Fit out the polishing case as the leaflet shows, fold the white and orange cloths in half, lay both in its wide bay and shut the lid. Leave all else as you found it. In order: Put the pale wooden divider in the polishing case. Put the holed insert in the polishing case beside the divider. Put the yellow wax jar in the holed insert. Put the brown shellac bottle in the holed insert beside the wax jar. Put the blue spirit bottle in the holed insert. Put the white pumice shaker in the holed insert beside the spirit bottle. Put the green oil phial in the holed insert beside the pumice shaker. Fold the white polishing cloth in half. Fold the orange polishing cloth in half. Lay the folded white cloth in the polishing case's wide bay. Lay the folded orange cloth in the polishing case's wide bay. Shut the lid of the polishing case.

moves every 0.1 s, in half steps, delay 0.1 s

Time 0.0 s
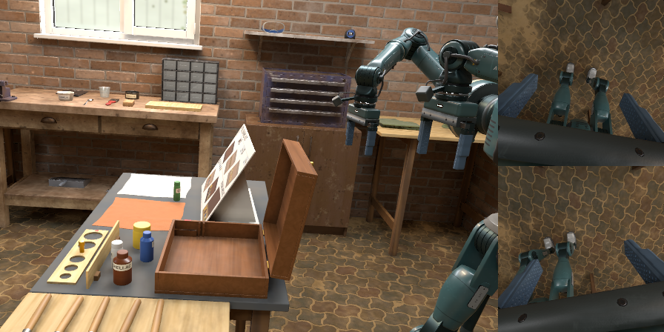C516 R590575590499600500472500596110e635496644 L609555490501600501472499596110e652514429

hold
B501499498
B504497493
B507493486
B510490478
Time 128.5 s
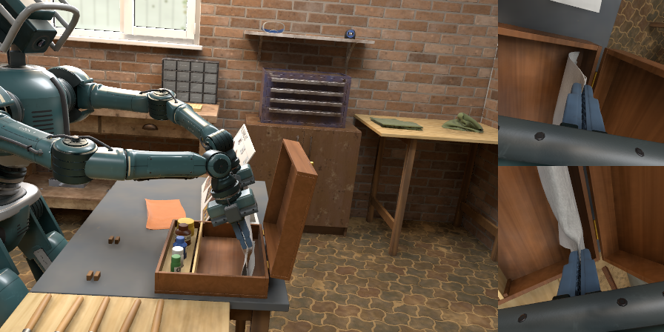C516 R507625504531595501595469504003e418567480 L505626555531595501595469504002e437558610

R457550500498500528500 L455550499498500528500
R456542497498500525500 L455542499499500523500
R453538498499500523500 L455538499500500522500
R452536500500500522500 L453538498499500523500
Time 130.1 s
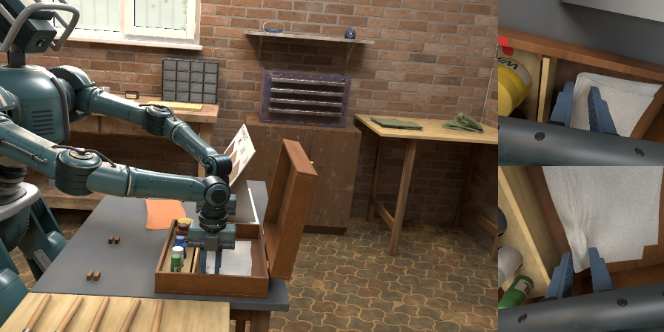C516 R489641503500600500600500503022e417574482 L486642555499600500600501504022e436568608

hold
R500496500 L500496500
R500478500 L500478500
R503460499499500497492 L506460499499500497491
R523464498499500487500 L529464493500500486500
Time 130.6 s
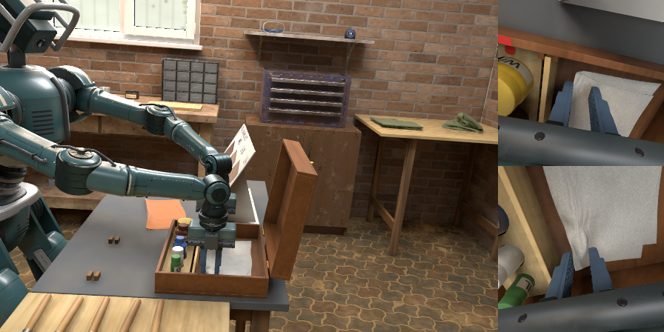C516 R489636503500600500600500504018e417571481 L486637555499600500600501504021e437566609

R545478497501500477488 L557476487500500474486
R559496494502500468500 L573494484502500468500
R562510493500500467495 L576508483500500467495
R544524498500500474500 L555524486500500474500
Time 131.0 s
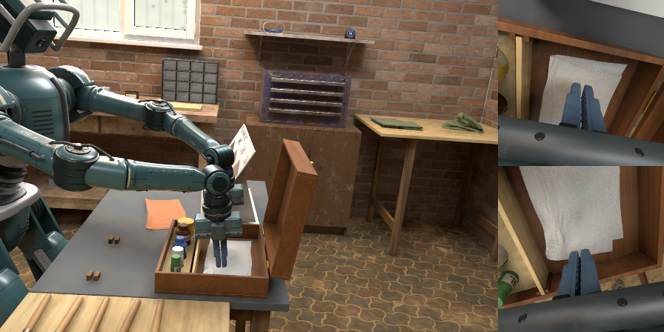C516 R501634502522598500598478503000e417571480 L501635552521598500598479504000e435565601

R526532500501500484500 L532534492501500484500
R511536498 L515536496
R503534499 L506534499
R500520500 L500520500
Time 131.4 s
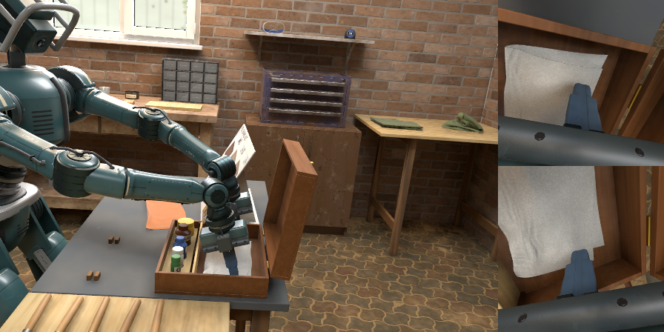C516 R504641502528596501596472503000e417575482 L505642551528596501596472504000e432571594

hold
L500500500
hold
hold
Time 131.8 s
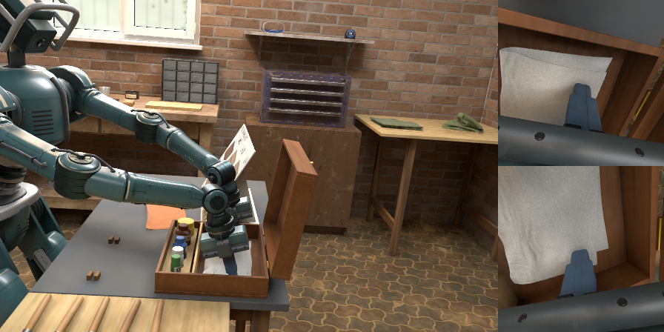C516 R504643502528596501596472503000e417576482 L505644551528596501596472504000e431571594

hold
R500500500 L500502500
R502502501
L500502500
R500502500 L500502500
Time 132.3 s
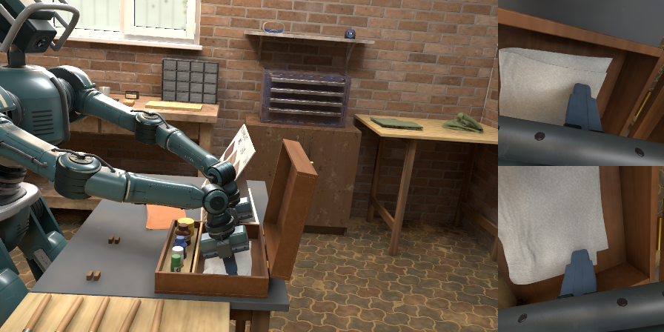C516 R504643502528596501596472503000e417576483 L505644551528596501596472504000e431572593

R501502498 L500502500
R501504498 L502504501
R504504505 L502504504
R509502508 L503502507
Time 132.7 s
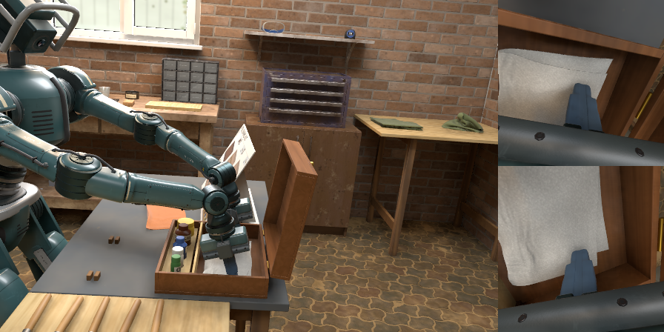C516 R505643502528596501596471503000e417576484 L505645551528596501596472504000e431572593

R512502511 L505502511
R514502512 L504502512
R513500513 L503502514
R513500513 L504504515
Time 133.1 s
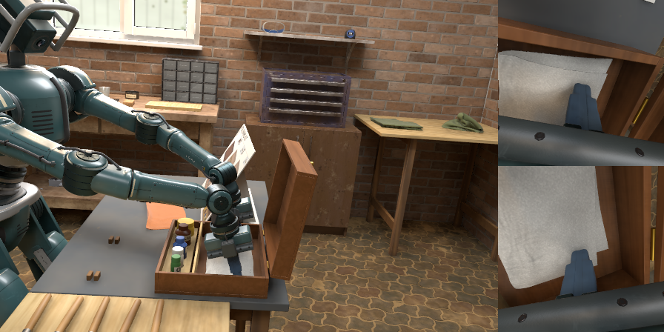C516 R507643505528596501596472503000e419576490 L506645553528596501596472504000e432572596

R512500511 L504502512
R511500509 L501502510
L501502506
hold
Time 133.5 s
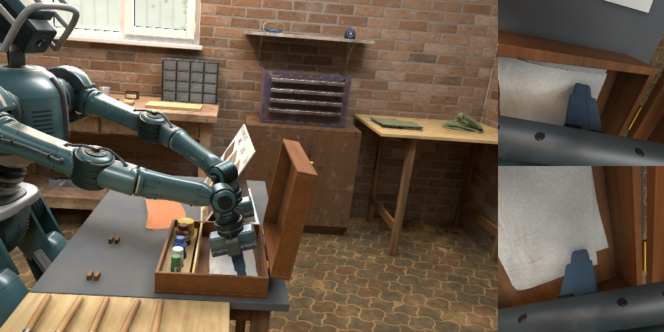C516 R509643507528596501596472503000e421575496 L507645555528596501596472504000e433571598

R501500498
L500502500
hold
R501498498499500497500
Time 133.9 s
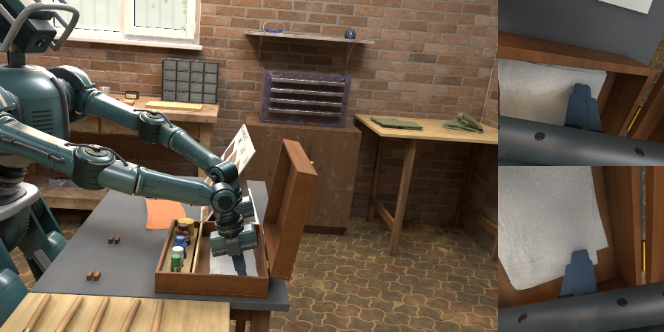C516 R509643507528596501596472503000e421575496 L507645555528596501596472504000e433572598

R501488491498500492500
R499484483499500487500
R499492476500500486500
R501502477502498487500
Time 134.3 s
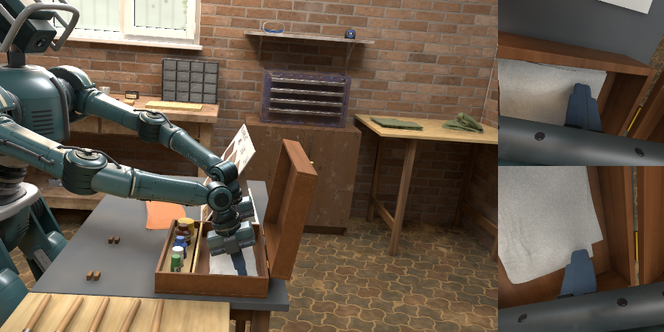C516 R509641504537593500593463504000e418575485 L507645555528596501596472504000e433572598

R501512484501498491500
R500516493501500496500
R501510498
hold
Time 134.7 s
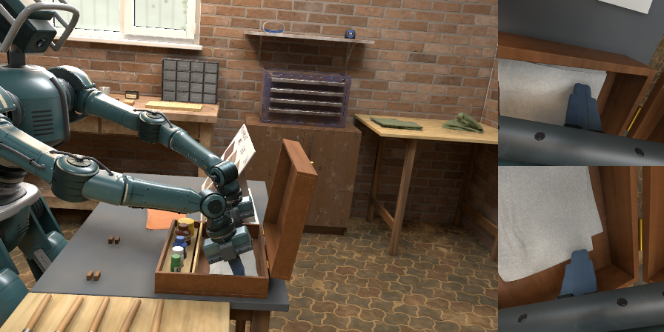C516 R510643501541591501591459504000e416577481 L507645555528596501596472504000e433571598

hold
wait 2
R502502501
hold
R502504501
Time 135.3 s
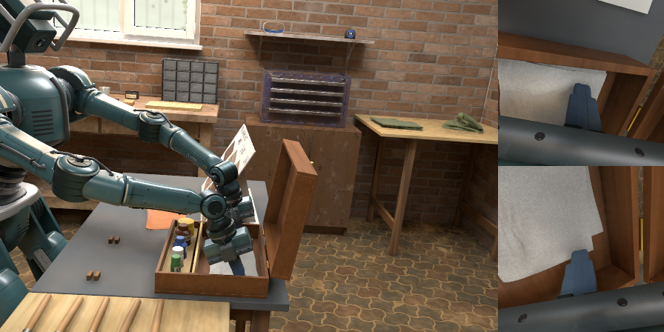C516 R510643501541591501591459504000e416577482 L507645555528596501596472504000e433572598

hold
R500504500
R503504499
R507504500
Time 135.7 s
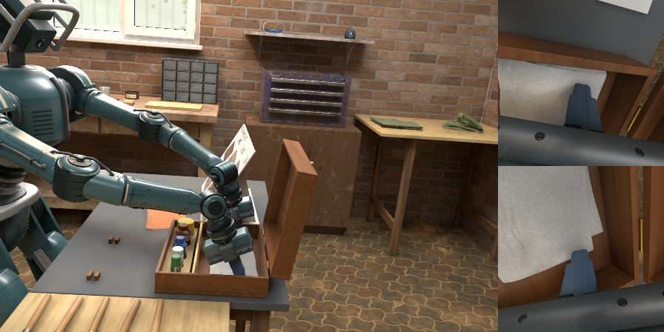C516 R510643501541591501591459504000e416577482 L507645555528596501596472504000e433572598

R511502502
R512502501
R513500502
R514500504
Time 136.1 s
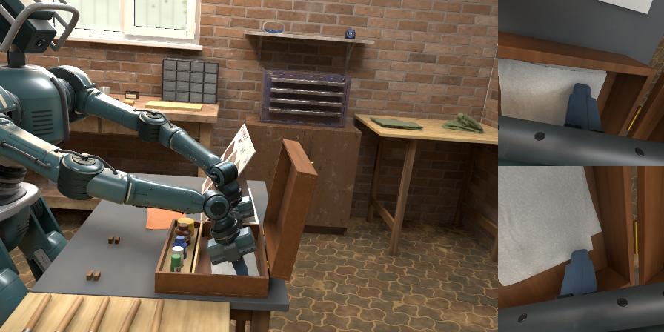C516 R512643502541591501591459504000e418577487 L507645555528596501596472504000e433572598

R514498504
R514498504
R511498505
R509498504
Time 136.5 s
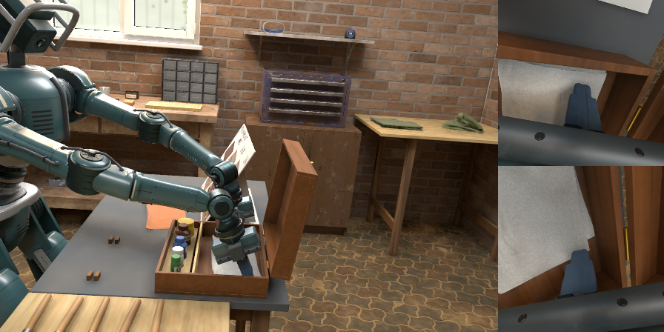C516 R515643503540591501591459504000e420576493 L507645555528596501596472504000e433572598

R506500502
hold
hold
R498480499 L498480499
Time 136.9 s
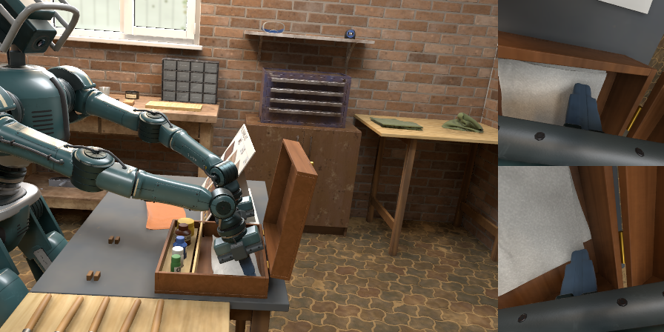C516 R516643503541591501591459504000e420576496 L507645555528596501596472504000e433572598

R493456500 L494458498
R481438500 L483438501
R467430500 L467428500
R454424501501500503500 L457422503
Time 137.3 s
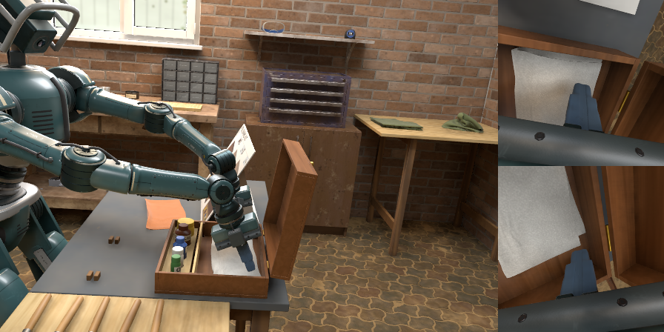C516 R510628503541591501591459504000e418571481 L501630555529596501596471504000e437562608

R449418505501500503510 L449418505499500502510
R441438528501498506507 L439438527498498503507
R434470557499496509506 L430472555498496506508
R429494575497494512500 L426498571498494511500
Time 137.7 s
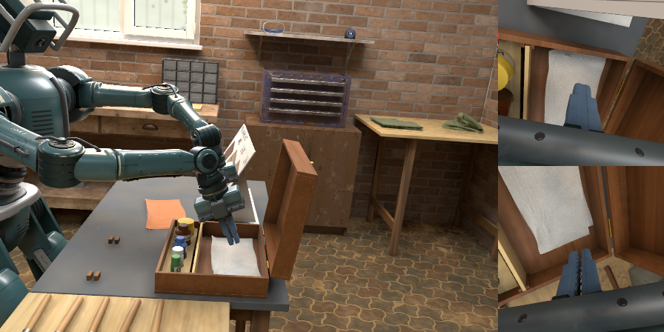C516 R499617509538593501592462505006e413565470 L489620561527596500596473505000e438552625

R429504578498494513504 L426508576498494511510
R429506578498494513500 L425510577498494511500
R431506579498494513503 L425510577498494511503
R430506581498494513500 L425512577501494510500
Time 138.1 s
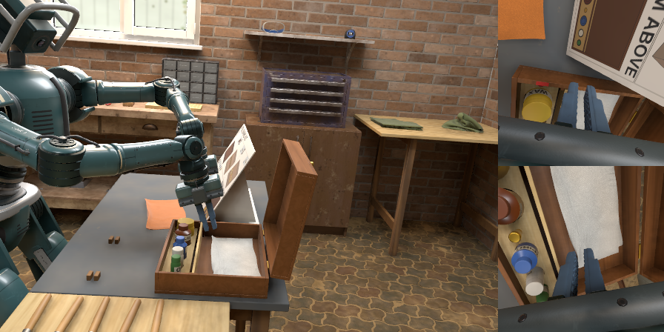C516 R483618526529596500595471510013e415565472 L473621578520598500597480510013e434550646

R430506581498494513503 L425510577501494510503
R431504579498494513500 L425510577499494512500e460496582
R429504578500494514503 L426510578498494511503e455496576
R429504578500494514500e517500540 L428510577499494509500
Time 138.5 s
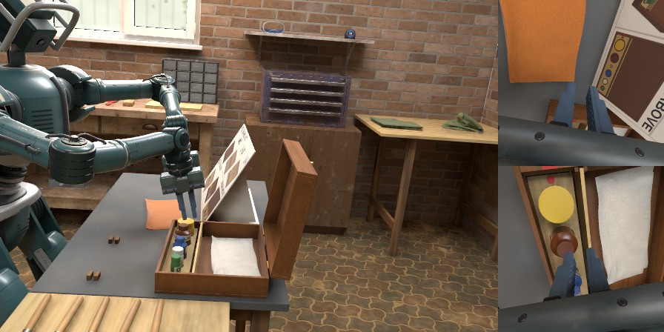C516 R465620546518598500597482515019e418566479 L454623597513599500598487515019e425549664

R432504577498494513503e516498544 L425510577501494510503
R432502577499494512500e516502552 L425508577501492510500
R429506578498494513503e514510555 L425510577501492510503
R430504576498494513500 L426510576501494510500
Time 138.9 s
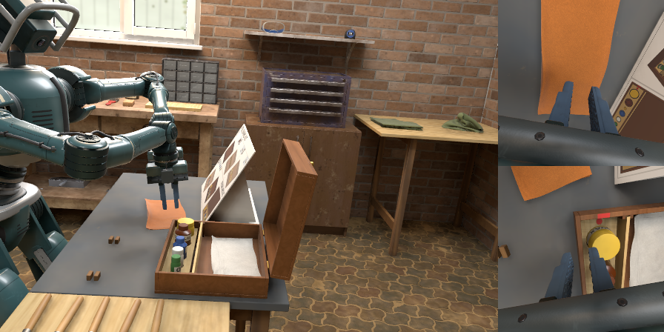C516 R450620563509600499598491520025e421567490 L437625614506600500598494520025e411550681

R430504576499494512503 L427510574499494509503
R435510572501494510500 L432510570499494509500
R443518565501494510500 L438512565502496508500
R461530544500496507500 L459514544501498506500
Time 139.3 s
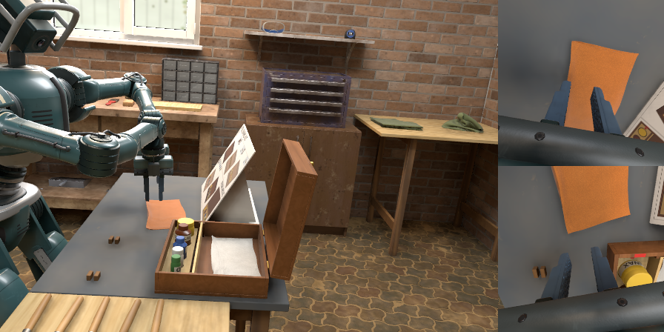C516 R437623577502600500597498524028e423570503 L424627628501600500597499523028e391554693

R482536519499498504500 L480514520
R495528504 L494510506
R500512500
hold
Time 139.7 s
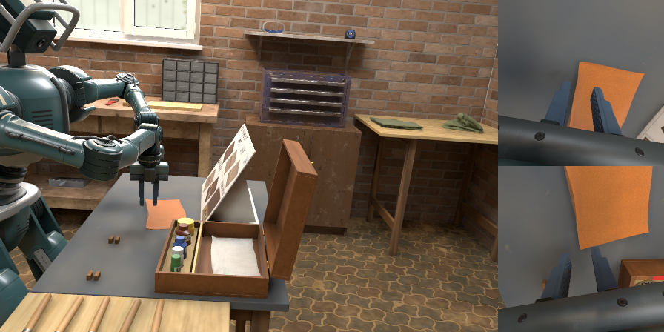C516 R435628579500600499597500524028e422573505 L421629630500600500597500524028e387555695

hold
R500516500 L501516498502498501500
R502532501 L502534497
R503544499501498498500 L504546498499498502500
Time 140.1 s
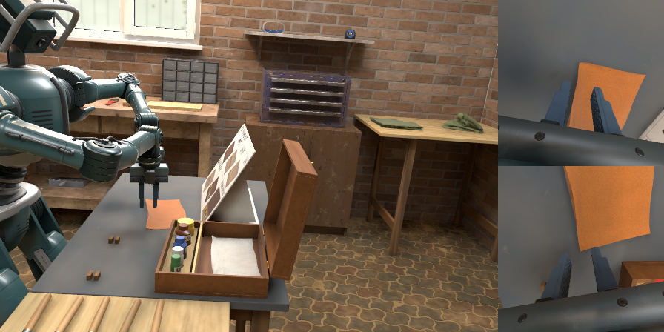C516 R435633580500600499597500525028e422575506 L422634630499600500597501525028e389556694

R501548498 L504550498499498502500
R501544498 L501546498500498500500
R500538500 L501538498
R500532500 L500532500
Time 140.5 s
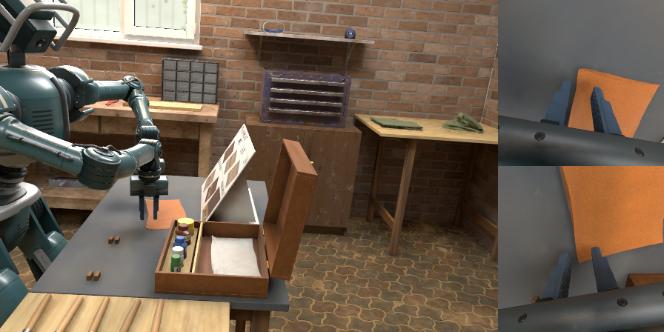C516 R435641579501600500597499525028e420579506 L422643630499600500597501526028e393558692

R500528500 L499526502
R500516500 L500514500500500500500
R500504500 L500504500
hold
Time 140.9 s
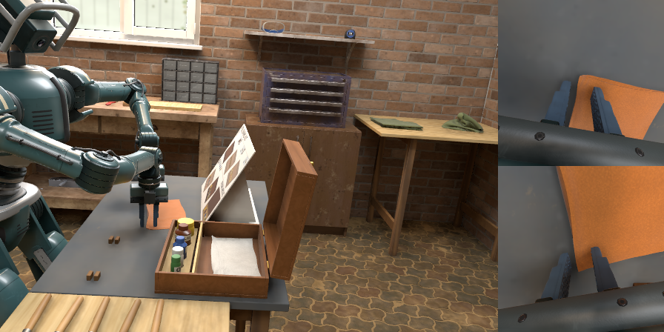C516 R435645579501600500597499525028e420581506 L422646630499600500597501526028e394559691

hold
R500502500 L500500500
R500504500 L500502500
R500504500 L500504500
R500504500 L500506500
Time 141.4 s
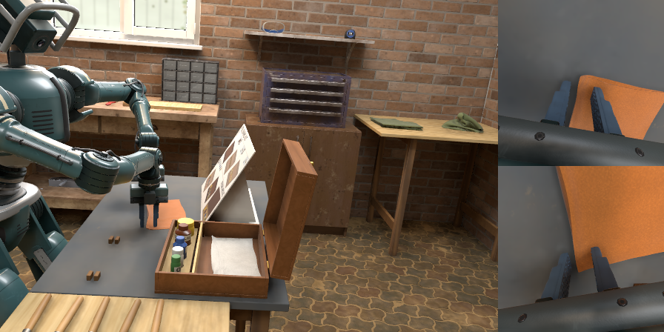C516 R435646579501600500597499525028e420581506 L422647630499600500597501526028e394559691

R500506500
R500506500
R500506500502500501493 L500506500499500502493
R502506501 L503504499
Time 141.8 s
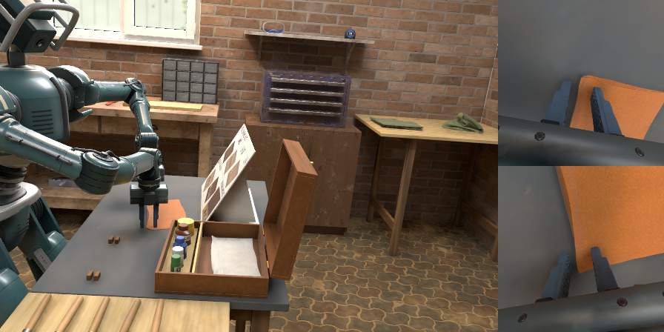C516 R436646579501600501597499525021e419582506 L422647630499600500597501526022e394559691

R504506501499500502493 L504504501
R504506501499500502493 L504504501500500500493
R506504502499500502493 L506504502500500500500
R506504502499500502495 L506504502499500502495
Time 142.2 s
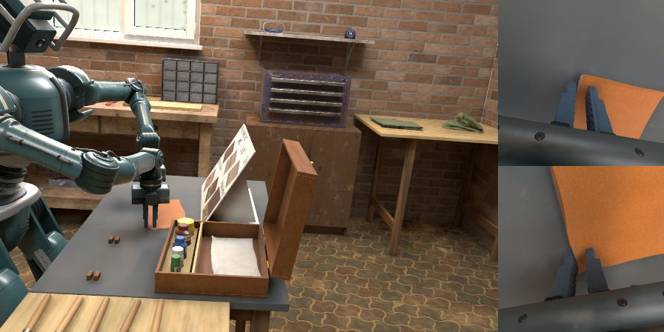C516 R437646580501600500597499525010e420581507 L423647630499600501596501526014e395559691

R504506501501500503497
R504504501502500501497 L502504501500500500497
hold
R503506499500500500497 L504504501500500500497
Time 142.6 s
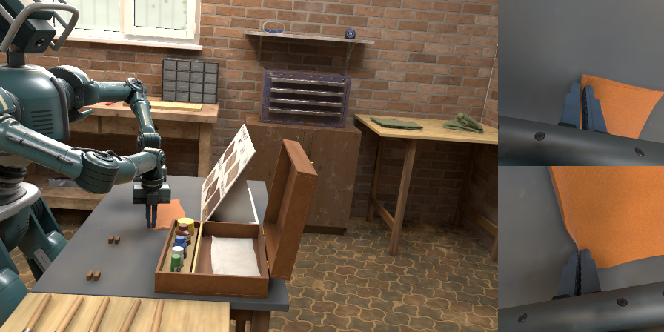C516 R437646580500600500597500525003e419581507 L424647630499600500596501526003e395559691

hold
hold
R503504499
hold
R503504499500500500504 L502506501500500500504
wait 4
R506496499500500500490 L504496501500502500490
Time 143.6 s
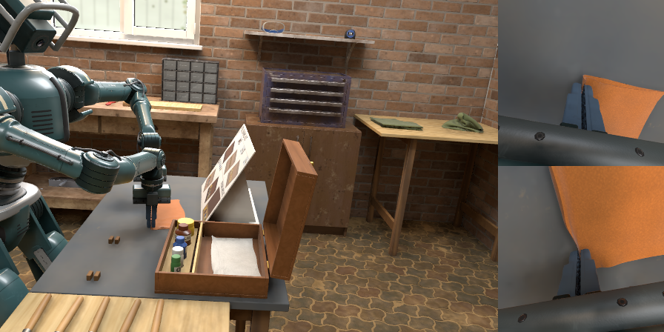C516 R437646580500600500597500526002e419581507 L424647630499600501596501526002e395559691

R507484500498500499500 L506484502497502501500
R511468502 L511468502
R516452506 L516454506500500500500
R526438505 L524438507
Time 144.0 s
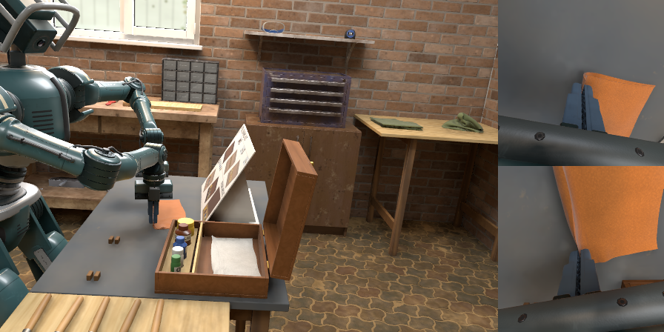C516 R440638581501600499597500526002e421578508 L427638631499600500597501525002e393557692

R530426505 L529426507
R531420508 L532422507
R529418510 L531420508
R524416507 L524416507
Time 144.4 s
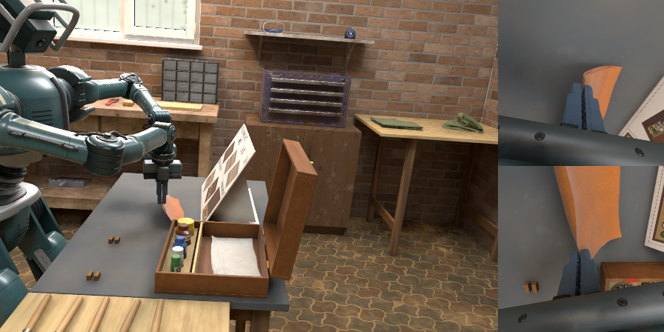C516 R447619582500600499597500525002e423569511 L434620633499600500597501525002e391554693

R518410505 L518410505
R512402503 L512402503
R508400496 L509400497e504470498
R505414470500502500500 L510414471500502500500
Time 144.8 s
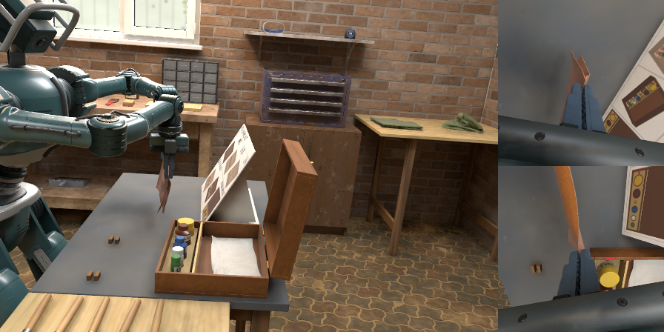C516 R449600583500600499597500526002e424557512 L436601633499600499597501525002e391549693

R506436440500504500500 L514434439500504500500
R507466413500506500500e495462417 L519466414500506500500
R505488398499508502500e489476401 L520488401500508500500
R503496394501510503500e483486402 L518498397500510500500
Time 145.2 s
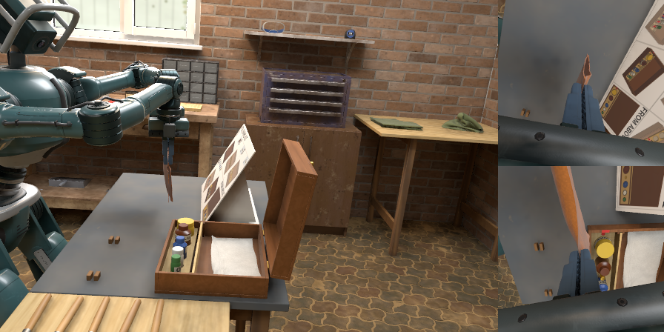C516 R450591565501600499598499521002e423550496 L440592616499600500598501521002e406541683

R503498394501510503500e476486405 L520498393500510500500
R505500395500508500500e470488411 L519498395498508499500
R505500395498508499500e465496415 L518498397497508501500
R505496395499508502500e464504424 L520498398497508501500
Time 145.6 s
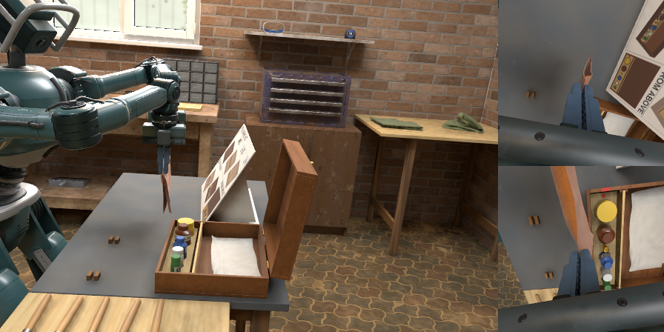C516 R451591539501600500599499514002e417548475 L444591590498600500599502513002e422536665

R506496393499508502500 L519498395498508499500
R506498393500510500500 L519498395501508498500
R509498396498510499500 L522498397501510498500
R523498400499508497500 L535498403499510494500
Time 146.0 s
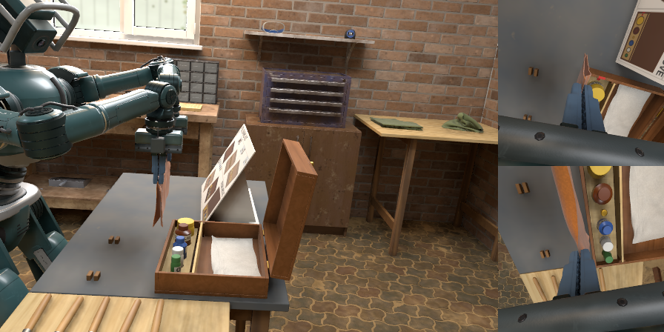C516 R453590518500600500600500508002e407550459 L449591569499600501600501507002e433534642

R541500412500506493500 L554498416498508492500
R569502435501506484500 L579500439498504484500
R592504463500504478500 L600504465500502478500
R607504487498502474500 L611504487500502474500
